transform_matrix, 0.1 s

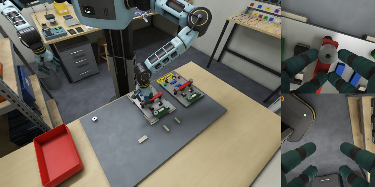R 324 -256 192, -7 -6 -100, 61 -79 0, 31, tips 19 -23 131, 19 24 131, -19 24 131, -19 -23 131. L 310 305 86, -9 4 -100, -40 -92 0, 23, tips 18 20 131, 19 -20 132, -19 -7 132, -19 6 132. Base. Camera 810 428 716, -64 -19 -75, -27 96 -1
right matrix: 0.790 0.609 -0.073 0.324 0.606 -0.793 -0.055 -0.256 -0.092 -0.001 -0.996 0.192; gripper: 0.031; thumb: 0.019 -0.023 0.131; index: 0.019 0.024 0.131; middle: -0.019 0.024 0.131; ring: -0.019 -0.023 0.131
left matrix: 0.914 -0.397 -0.087 0.310 -0.396 -0.918 0.037 0.305 -0.095 0.000 -0.995 0.086; gripper: 0.023; thumb: 0.018 0.020 0.131; index: 0.019 -0.020 0.132; middle: -0.019 -0.007 0.132; ring: -0.019 0.006 0.132
base: 0.000 0.000 0.000

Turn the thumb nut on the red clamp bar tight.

right matrix: 0.790 0.609 -0.073 0.324 0.606 -0.793 -0.055 -0.256 -0.091 -0.001 -0.996 0.192; thumb: 0.019 -0.024 0.131; index: 0.019 0.023 0.131; middle: -0.019 0.023 0.131
left matrix: 0.907 -0.414 -0.083 0.310 -0.412 -0.910 0.039 0.306 -0.092 -0.001 -0.996 0.086; gripper: 0.003; thumb: 0.018 -0.006 0.118; index: 0.019 0.019 0.109; middle: -0.019 0.026 0.105; ring: -0.019 -0.030 0.104
